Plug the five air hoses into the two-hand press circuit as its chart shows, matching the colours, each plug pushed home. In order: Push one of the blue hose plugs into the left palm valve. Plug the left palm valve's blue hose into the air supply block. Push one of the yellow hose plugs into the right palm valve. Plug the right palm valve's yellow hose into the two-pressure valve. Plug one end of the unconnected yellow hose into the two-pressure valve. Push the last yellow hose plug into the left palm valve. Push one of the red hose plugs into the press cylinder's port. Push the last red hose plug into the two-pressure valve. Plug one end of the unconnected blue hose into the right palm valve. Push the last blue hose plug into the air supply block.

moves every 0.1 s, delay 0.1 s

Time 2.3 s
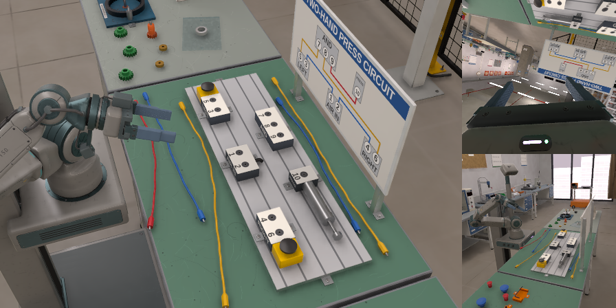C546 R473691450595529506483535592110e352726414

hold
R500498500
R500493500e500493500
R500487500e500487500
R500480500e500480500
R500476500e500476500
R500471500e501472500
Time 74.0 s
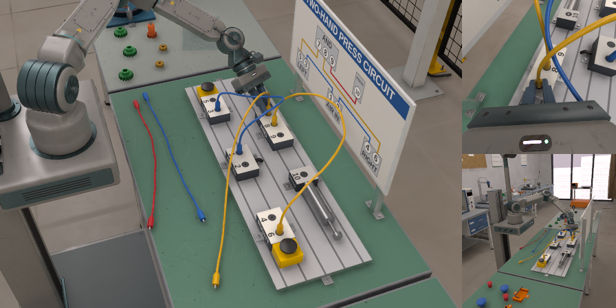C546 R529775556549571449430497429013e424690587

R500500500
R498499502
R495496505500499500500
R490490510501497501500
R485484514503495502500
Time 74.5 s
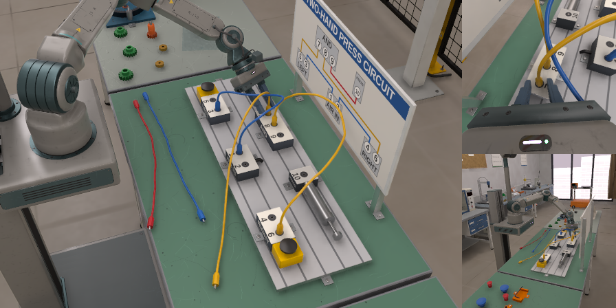C546 R527773558549571450431497428032e422688587

R481477518504491504500
R478472519505488506500
R477469518506485508500
R478469514506484509500
R479471509506483510500
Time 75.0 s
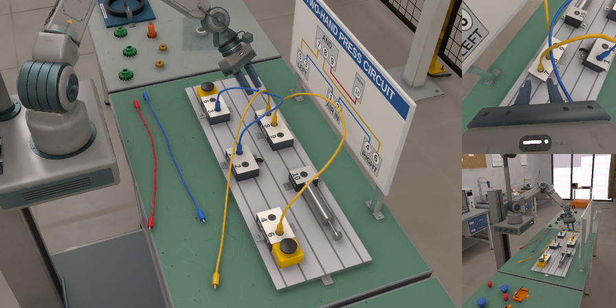C546 R518761566550579465445498416032e416669583

R479473506506483510500
R480475502505483510500
R481477498504483511500
R482479494503483511500
R483481490503483511500
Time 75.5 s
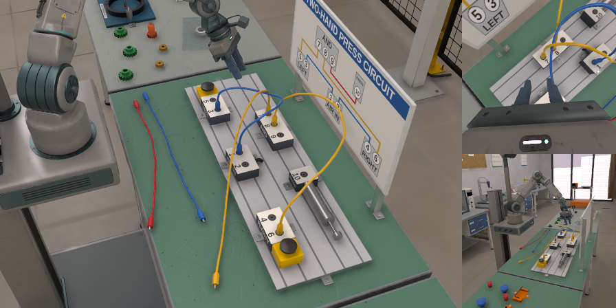C546 R507747567541590488476498403032e418636560

R484484487502484511500
R485486483502484512500
R485488479501483512500
R486490475500483512500
R486493471499483511500
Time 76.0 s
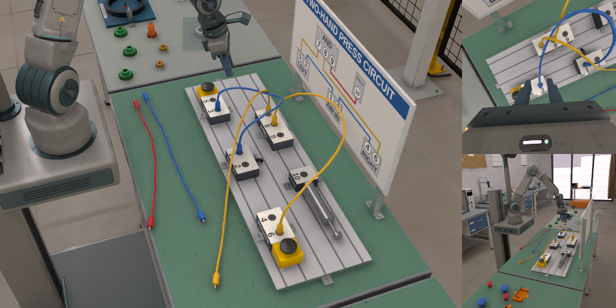C546 R499740558524597499505498400032e424623538

R488496469499484511500
R489498464498483512500
R490500460498483512500
R491502457497483511500
R491505454496484511500
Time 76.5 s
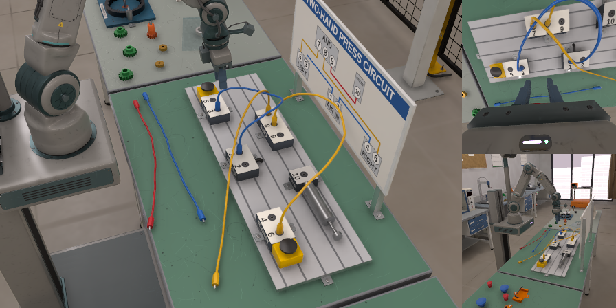C546 R494739539504600500534499406032e429619525

R492508450495484511500
R494510448495484511500e516505492
R495511445494484510500e517507494
R495512445494484509500e519508495
R496513444493484508500e521509494
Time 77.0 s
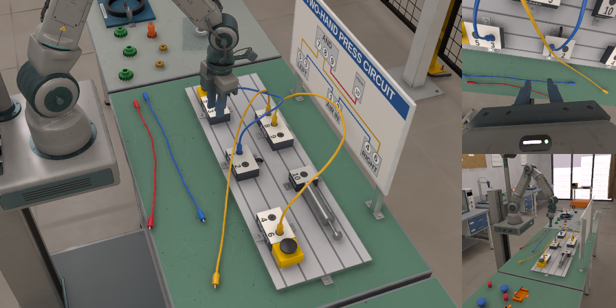C546 R491744513488599490559499419032e437622520

R498515444493485508500
R499516444492486508500
R499516444492486507500
R499517444492486506500
R500517445492487506500
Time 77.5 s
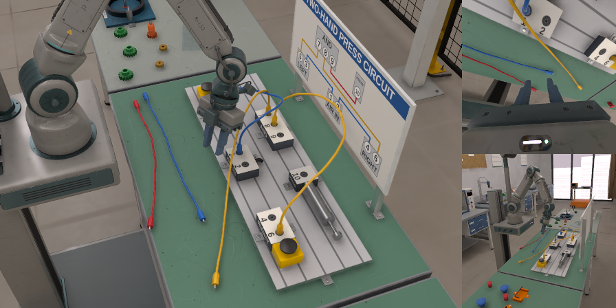C546 R490752485479594474577499436032e449628517

R501518445492487506500
R502518445492487505500
R502519445491486504500
R502519446491486504500
R503520446491486504500
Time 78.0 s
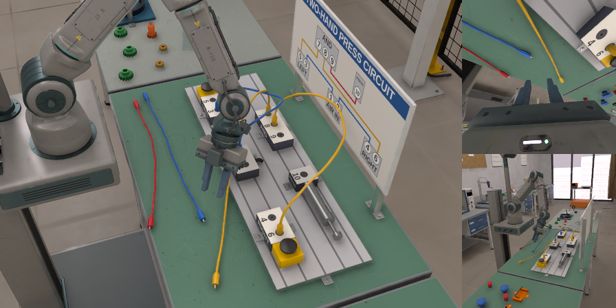C546 R490761457479587456590500456032e462638514

R503520446490487504500e528532501
R503521446490487503500e528536505
R504521448490486502500
R504521452490486502500
R504520457490487502500
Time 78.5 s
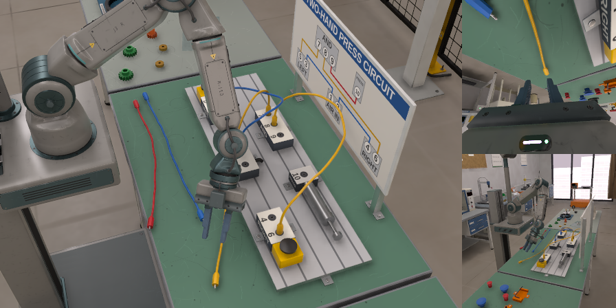C546 R492772431486578439598500478032e476655514

R503518467491488501500
R503515476493491500500
R502510486495494500500
R502506492497496500500
R501502496
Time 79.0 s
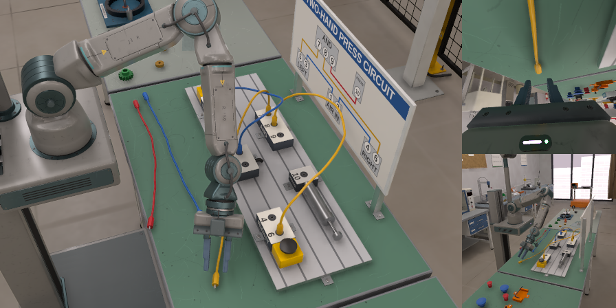C546 R493779420494571429600501492032e483672519

hold
hold
hold
R500504500
R499509499499500500500
R499516499
